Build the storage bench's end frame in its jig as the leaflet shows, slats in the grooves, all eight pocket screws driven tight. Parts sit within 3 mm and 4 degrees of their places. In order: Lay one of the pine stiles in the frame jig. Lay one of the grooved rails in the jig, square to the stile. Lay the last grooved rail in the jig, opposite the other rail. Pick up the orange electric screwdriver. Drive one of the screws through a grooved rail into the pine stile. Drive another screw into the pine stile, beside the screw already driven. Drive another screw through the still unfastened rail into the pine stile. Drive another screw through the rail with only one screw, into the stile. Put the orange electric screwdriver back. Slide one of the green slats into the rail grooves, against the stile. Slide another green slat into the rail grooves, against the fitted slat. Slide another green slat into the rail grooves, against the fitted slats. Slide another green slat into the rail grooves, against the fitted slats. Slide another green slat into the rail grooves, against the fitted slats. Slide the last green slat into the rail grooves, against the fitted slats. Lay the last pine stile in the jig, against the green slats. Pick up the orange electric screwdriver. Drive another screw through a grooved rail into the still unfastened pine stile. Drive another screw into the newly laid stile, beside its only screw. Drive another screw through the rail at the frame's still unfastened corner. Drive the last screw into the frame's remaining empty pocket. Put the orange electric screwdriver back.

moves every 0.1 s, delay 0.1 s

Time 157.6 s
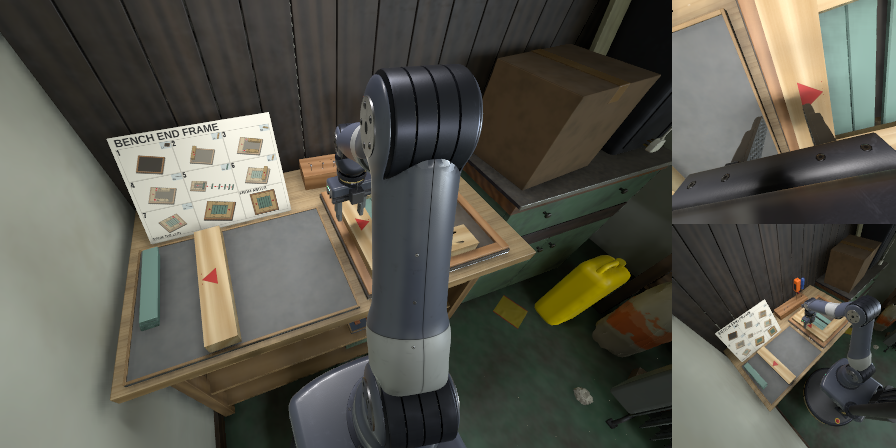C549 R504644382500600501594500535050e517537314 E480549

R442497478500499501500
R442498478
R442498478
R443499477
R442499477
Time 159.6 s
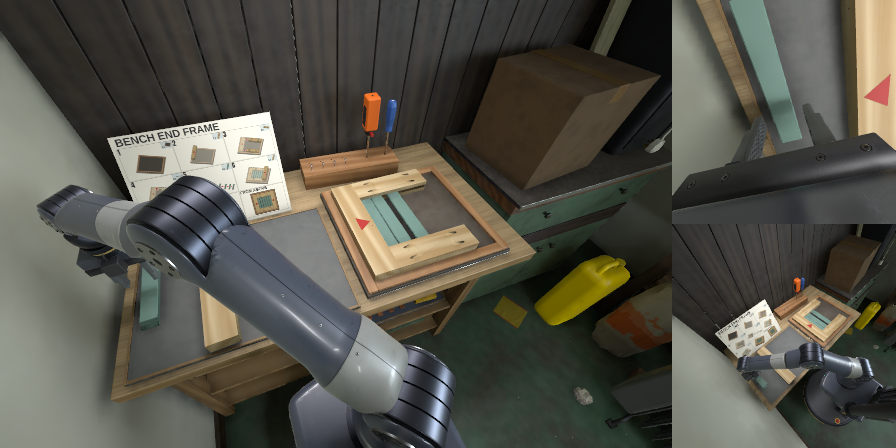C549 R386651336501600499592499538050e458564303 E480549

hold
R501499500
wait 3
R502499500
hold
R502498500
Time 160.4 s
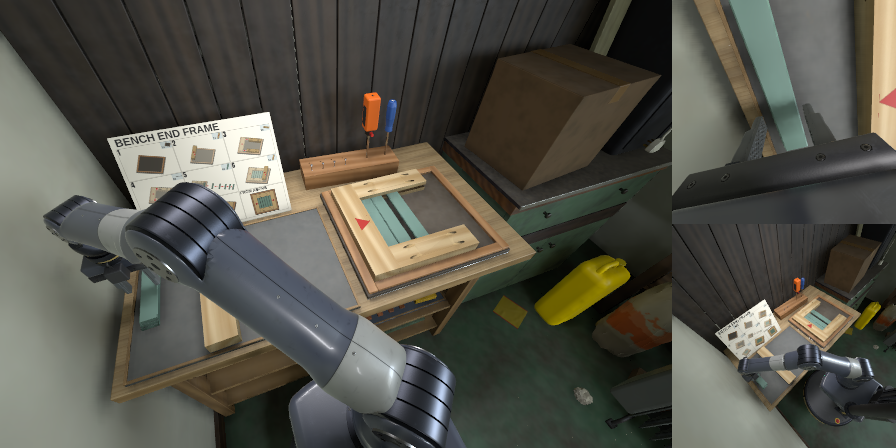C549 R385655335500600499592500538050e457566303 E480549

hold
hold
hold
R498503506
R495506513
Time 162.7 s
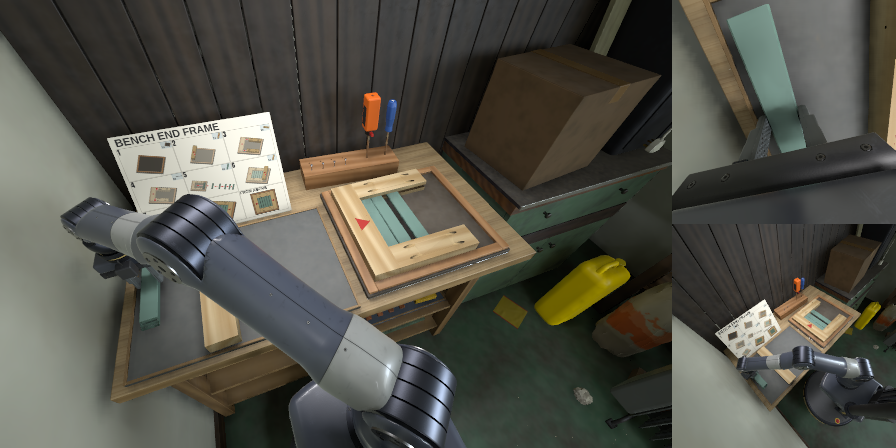C549 R382661342501600499592500538038e453574308 E480549

R533477510
R547485515
R555493518
R560495520
R561496519
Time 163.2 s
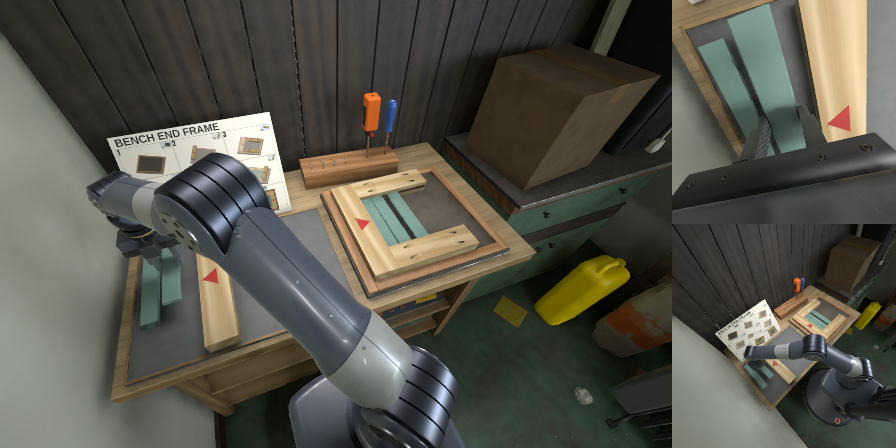C549 R401651349500600499592500538038e467558309 E480549

R561496519
R560495519
R560495520
R561496520
R561496519
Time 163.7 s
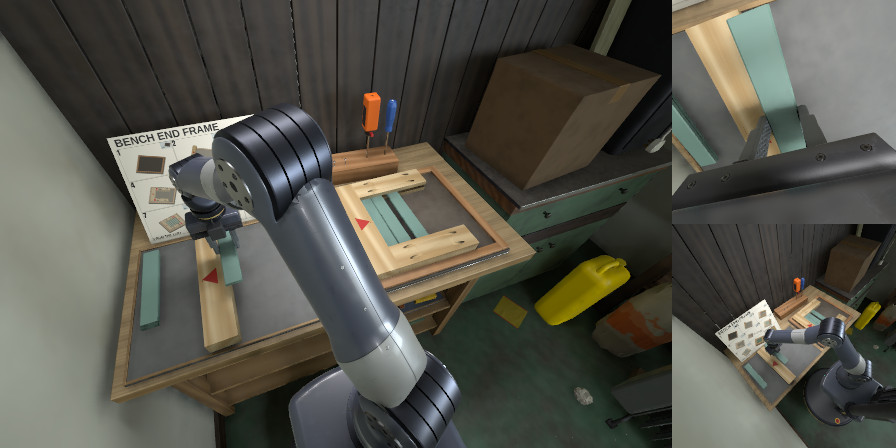C549 R434649360500600499593500538038e485545311 E480549

R560496519
R560497520
R559497520500499500500
R559497519
R560498519
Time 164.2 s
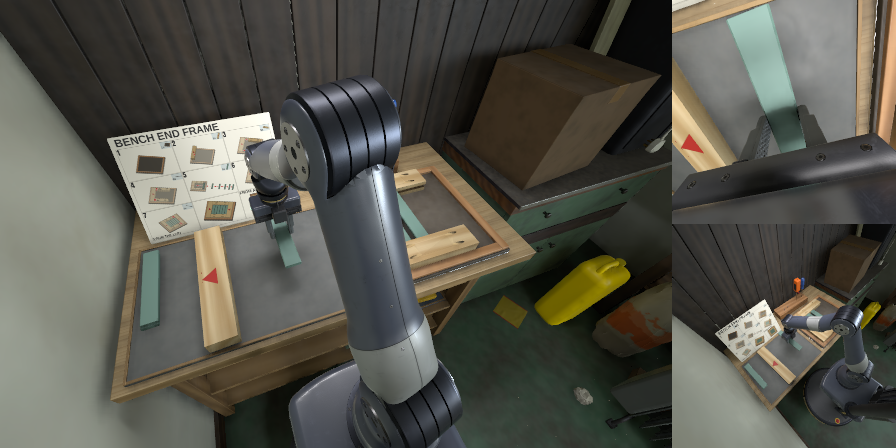C549 R466648371499600499592501539038e501539313 E480549

R560499520501500499500
R560499520
R560499519
R561499520
R560500520
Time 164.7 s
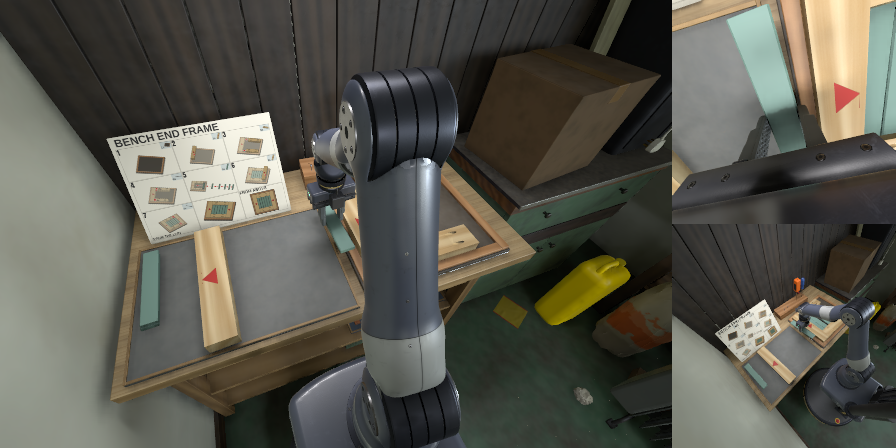C549 R499647382499600500592501539038e514538316 E480549

R559500519
R560501520
R559501520
R559501519
R560501519500499499500
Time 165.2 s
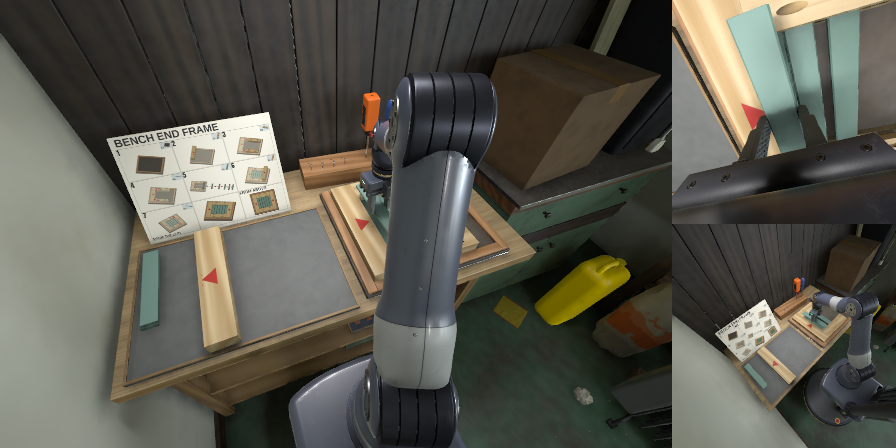C549 R531648393499600500592501539038e527542324 E480549

R560502520
R559502520
R559501519
R558501519
R558502519
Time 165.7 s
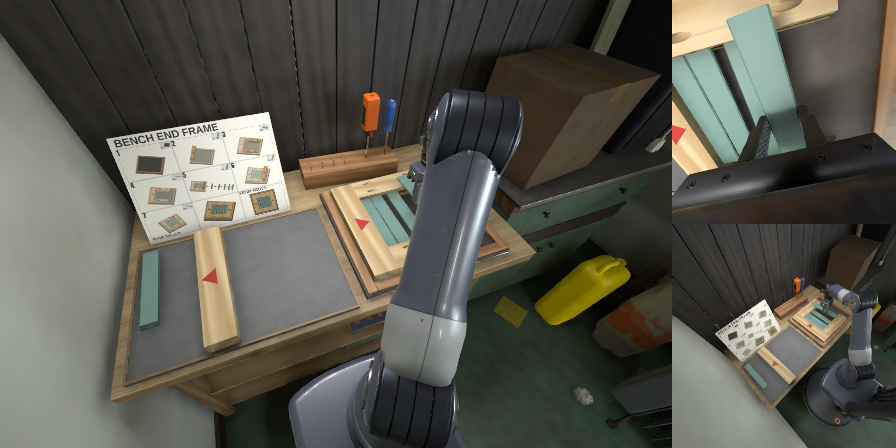C549 R564649405499600499592501540038e542552333 E480549

R554504517
R540512512
R526522508
R510527503
R499526499
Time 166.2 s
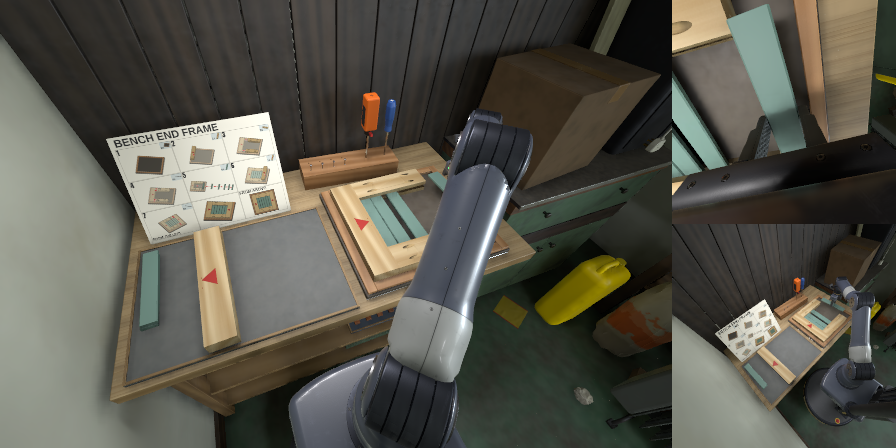C549 R589655413499600500592501540038e556567341 E480549

R496515498
R498504499
R499499499
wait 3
R499499499
R498499499
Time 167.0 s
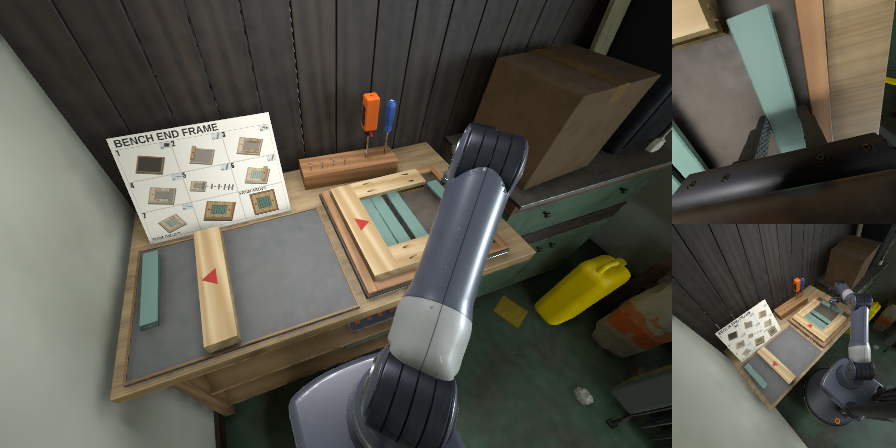C549 R588662413500600500592500540038e556570343 E480549

hold
hold
hold
R494499497
R489499495500500501500
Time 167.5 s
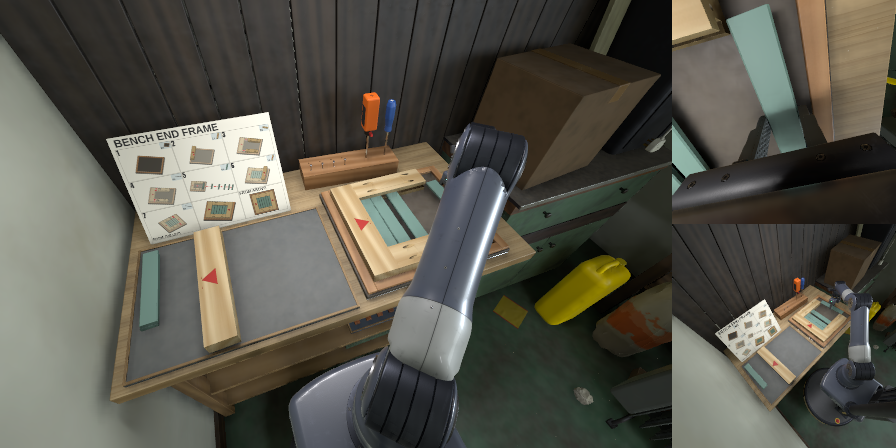C549 R588662413500600500592500540038e556570343 E480549

R490499499
R494499503
hold
R497499501501502500500
R494499499501504500500
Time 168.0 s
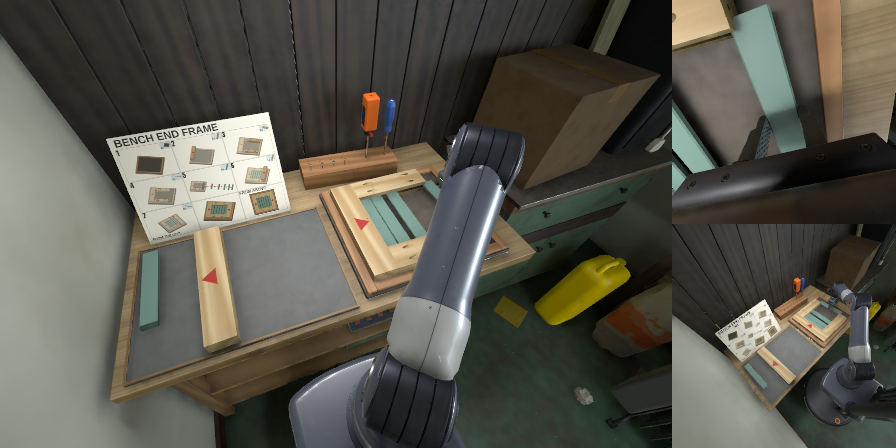C549 R584662413499600499592501540038e554568343 E480549

R491499497501505500500
R483499493
R474499490
R467499487500500500500
R463499486
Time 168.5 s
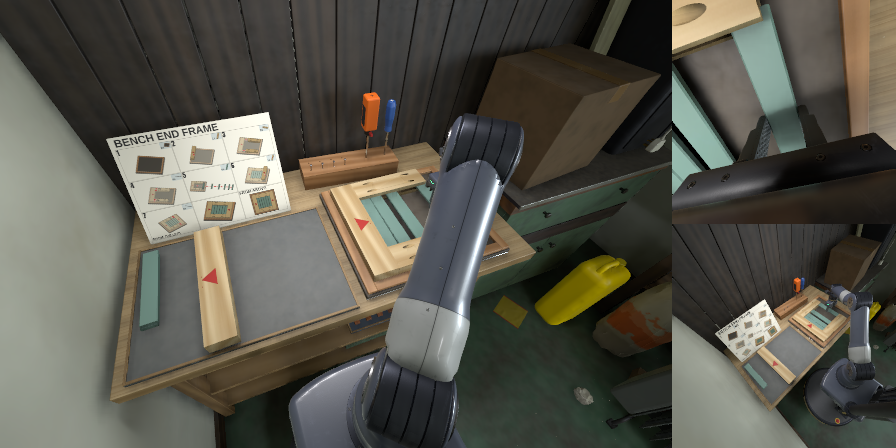C549 R575662409499600500594501534038e551563341 E480549

R468499488
R475499490
R482499492
R486499494500500500510
R493499496500500500509
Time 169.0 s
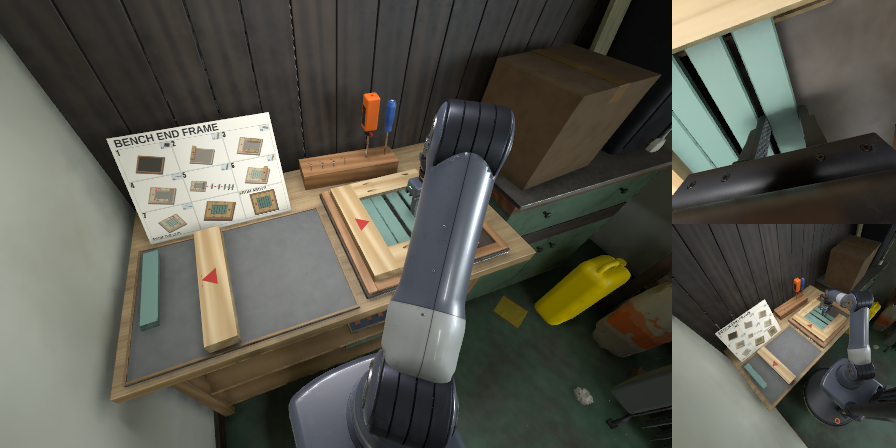C549 R561662404499600500594501534039e543556337 E480549

hold
hold
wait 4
R500500500
hold
hold
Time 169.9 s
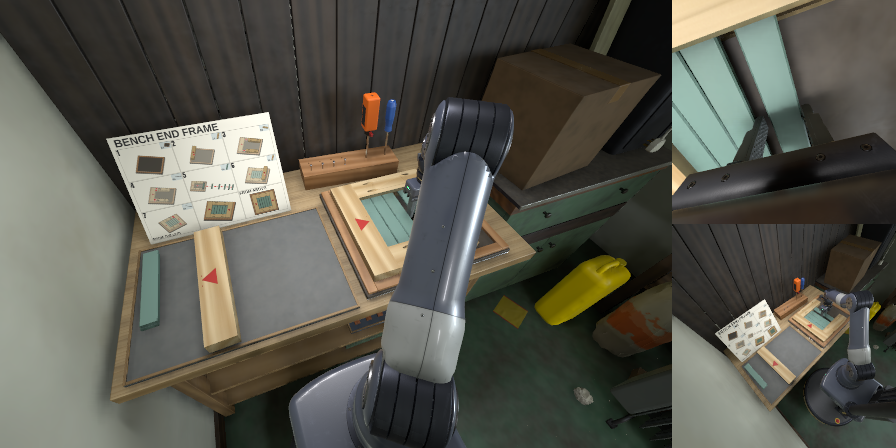C549 R560662403499600500594501534047e542555337 E480549

hold
R500485499
R498472499500500500503
R490468496
R480471491
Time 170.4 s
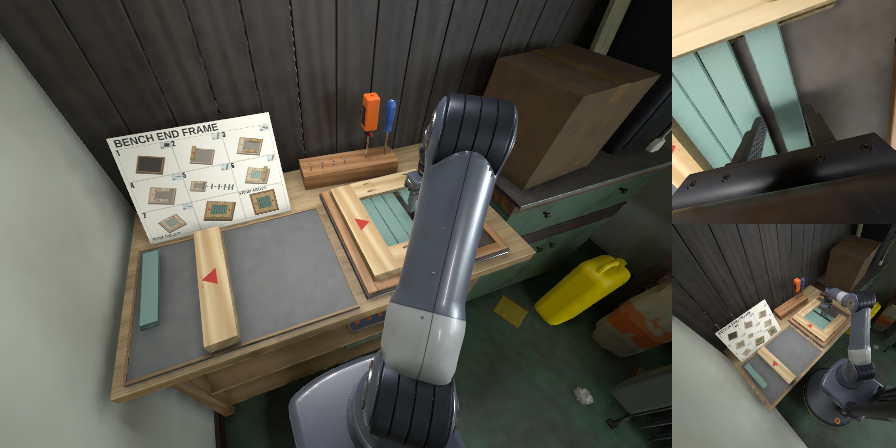C549 R559655403499600500594501534050e541553334 E480549

R465479485
R452489481
R446495479
R445496478
R444495477
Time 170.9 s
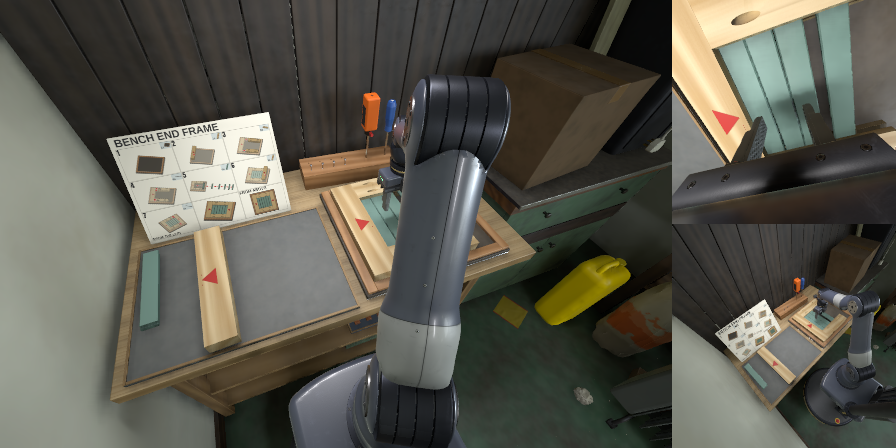C549 R537647394500600500594500534050e531543325 E480549

R443495477500499501500
R444496478
R444496478
R443496478
R444497478
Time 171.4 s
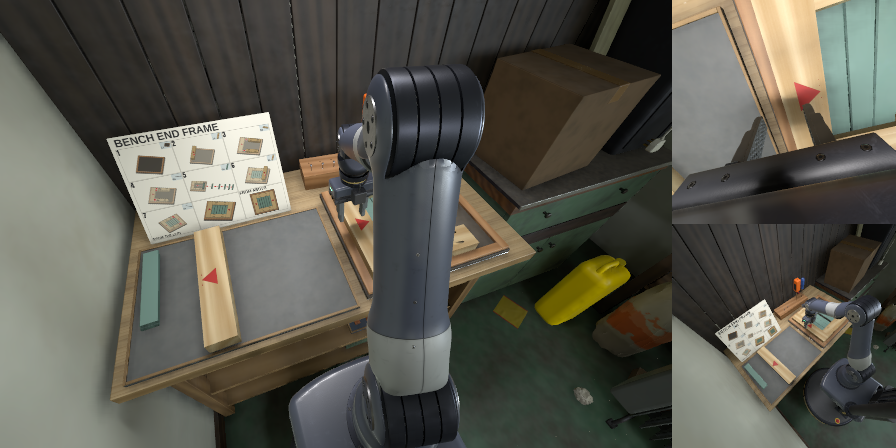C549 R506645381500600500594500535050e518537315 E480549

R444497478
R443498477
R443498478499499500500
R445498479
R444499478500499501500
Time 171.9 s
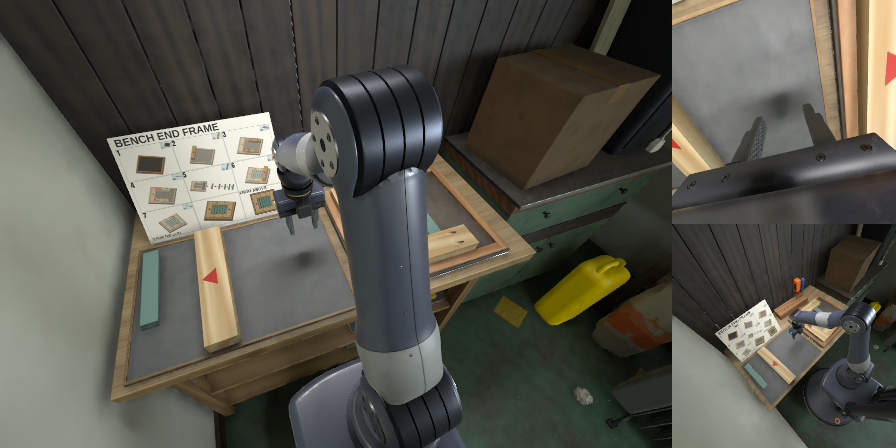C549 R475644369501600499593500536050e507536309 E480549

R443500477
R443500478
R445500479
R444501478
R444501478
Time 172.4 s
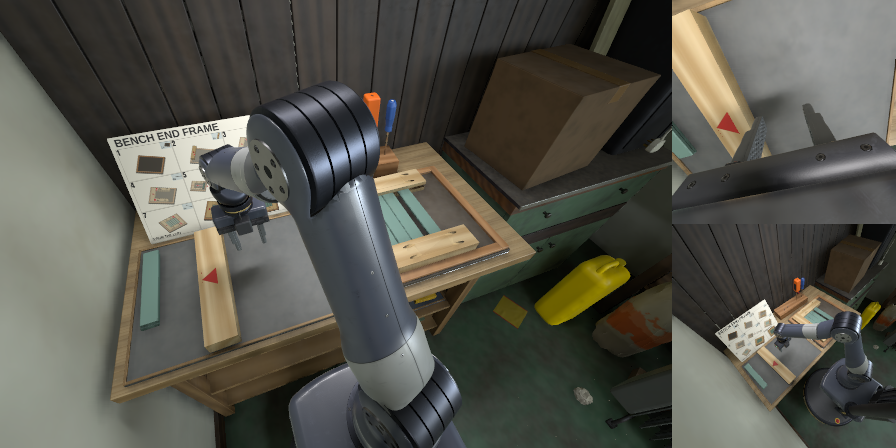C549 R444644357500600500593500536050e494539306 E480549

R444501478
R444502478500499501500
R444502478
R444502478
R445502479
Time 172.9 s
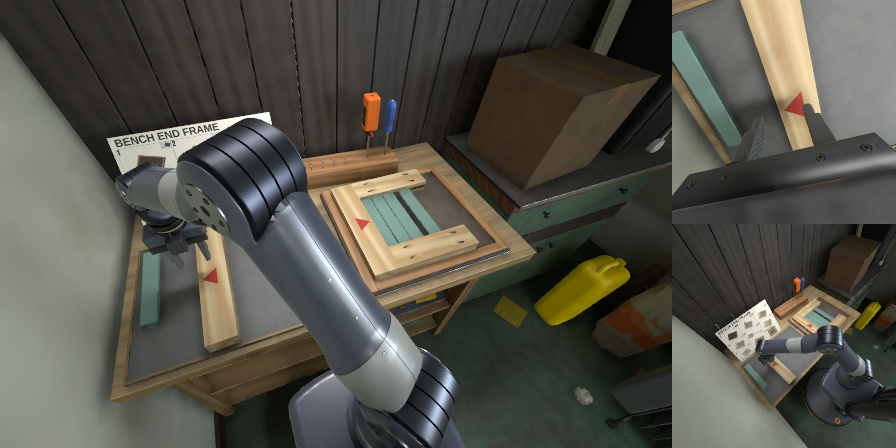C549 R413645345500600500593500537050e477547305 E480549

R446503478
R452506480
R460511484
R476519491500499500500
R490523496
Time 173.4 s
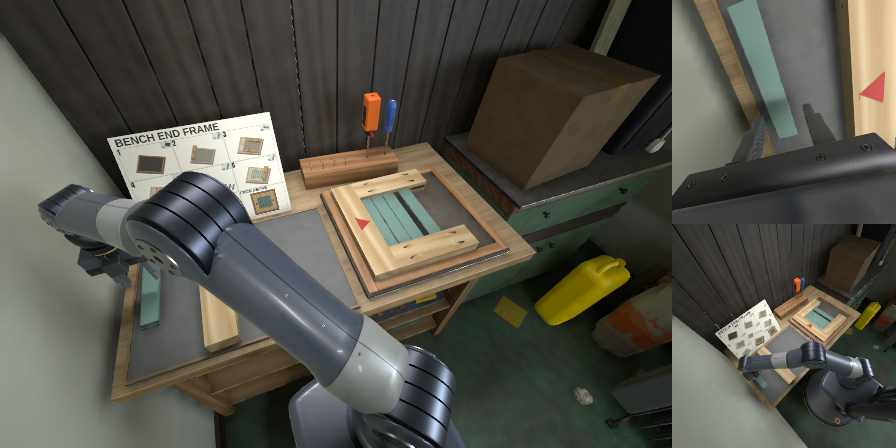C549 R387650335501600500593499538050e460561302 E480549

R498514499500500501500
R501504500
hold
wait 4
R502498500
hold
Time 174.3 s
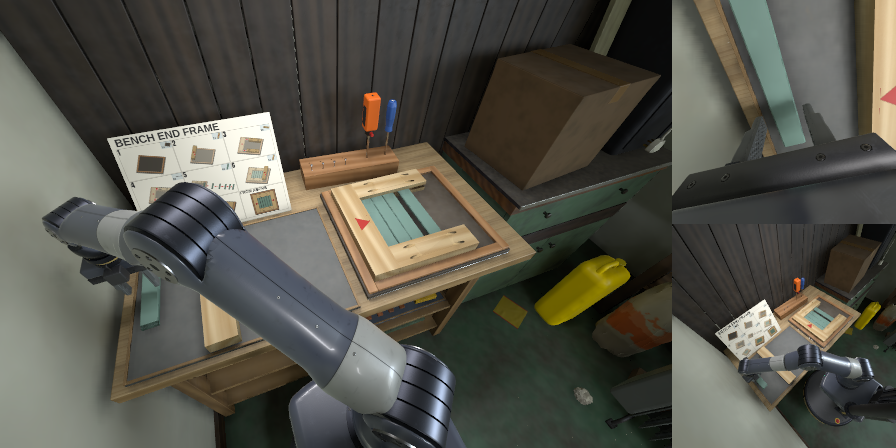C549 R385655334500600500593500538050e457565303 E480549

hold
hold
R498504506
R495510512
R493515515
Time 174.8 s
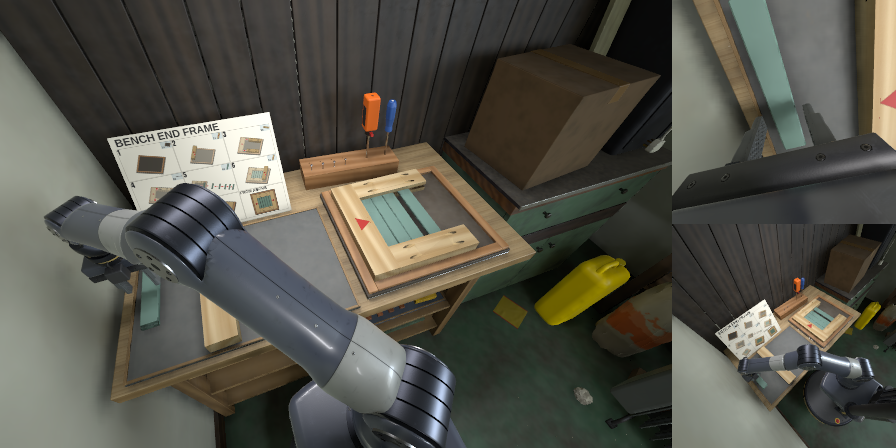C549 R384656337500600500593500538050e456566304 E480549

R493517515
R496518510
R499516503
R501509500
R501502499
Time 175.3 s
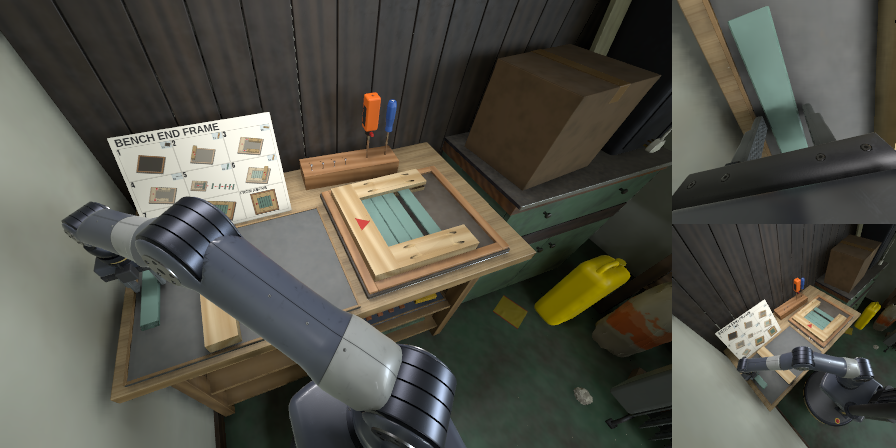C549 R382666342501600499593500538050e452575308 E480549

hold
R501499499500500500460
R501499500500500500460
R501499500500500500460
R502499500500500500461
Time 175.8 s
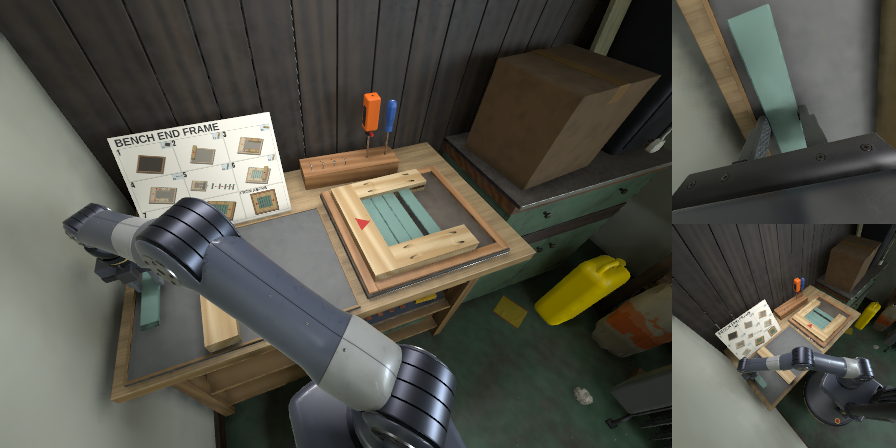C549 R381666342501600499593500538039e452576308 E480549

hold
R501499499
hold
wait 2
R501486500
R503472500
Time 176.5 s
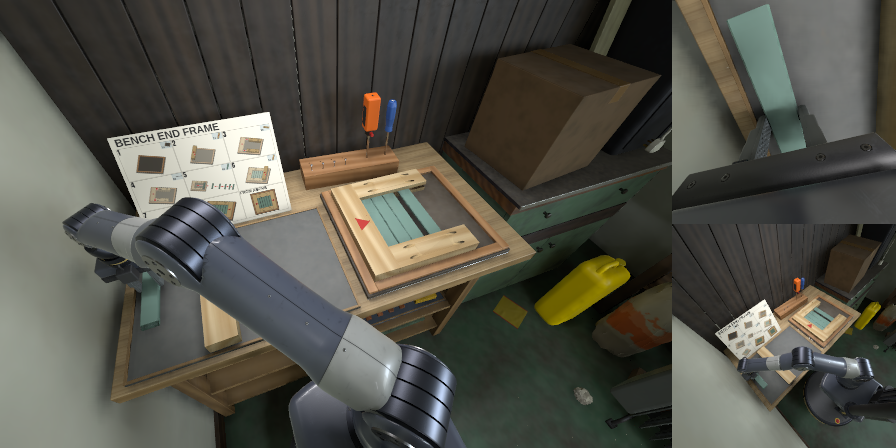C549 R382665341501600499593499538038e452576308 E480549

R511466503
R523470507
R537479512
R549489516
R556495518
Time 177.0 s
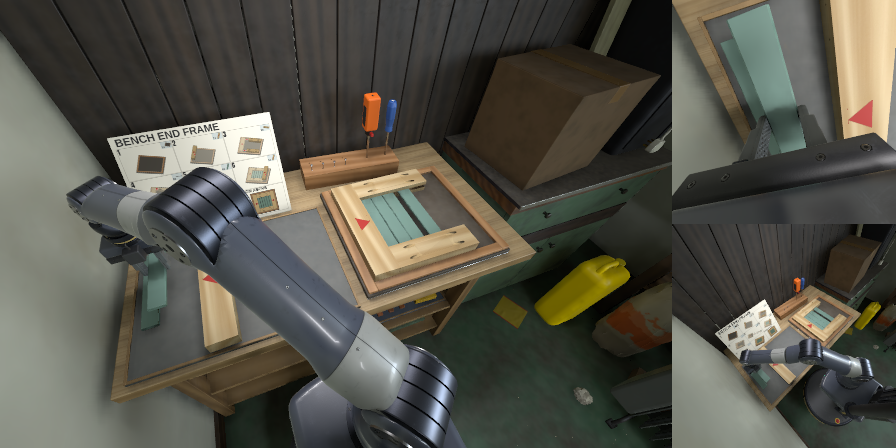C549 R394652346500600499593500538038e460564307 E480549

R558496518
R558495518
R559495519
R559496519500499500500
R559496519
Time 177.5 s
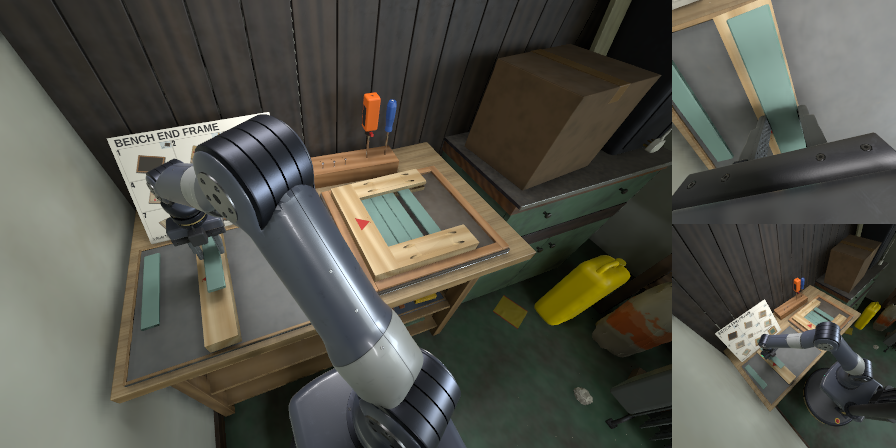C549 R425650356500600499592500538038e478549310 E480549

R558496519
R559496519
R558496519
R558497519
R558497519
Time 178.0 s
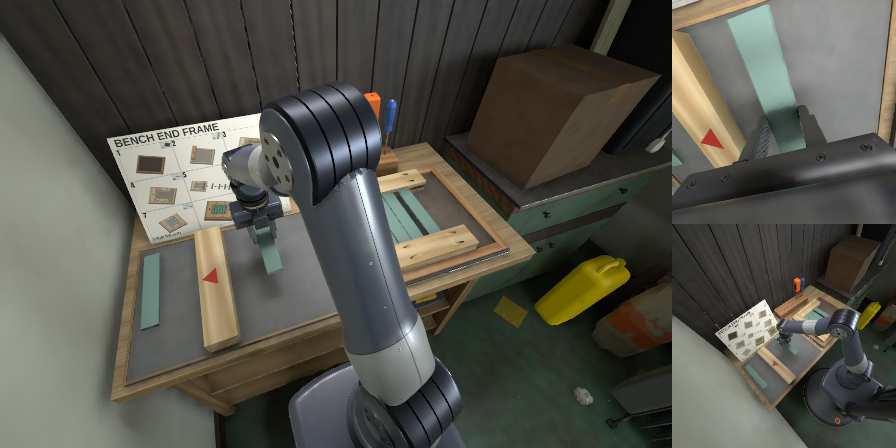C549 R456648367499600499592501539038e495541311 E480549

R558497519
R558498519
R557499519
R558499519
R559499519
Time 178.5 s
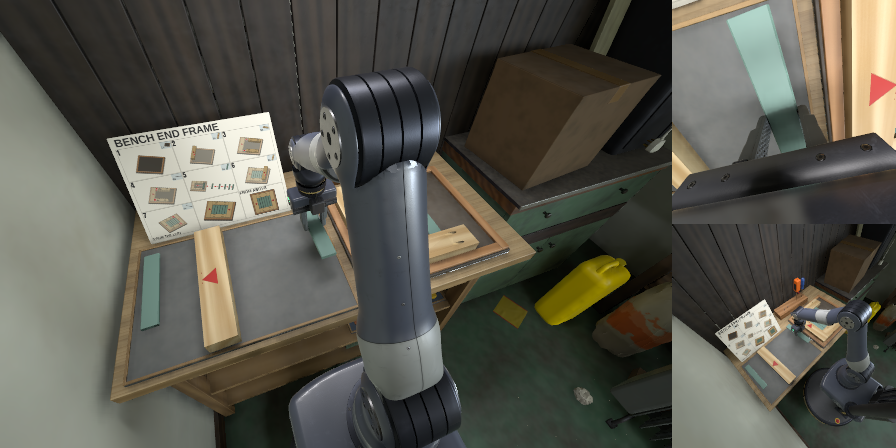C549 R487647378499600499592501539038e509538314 E480549

R558499519
R558499520
R557500519
R557501518500499499500
R558501519
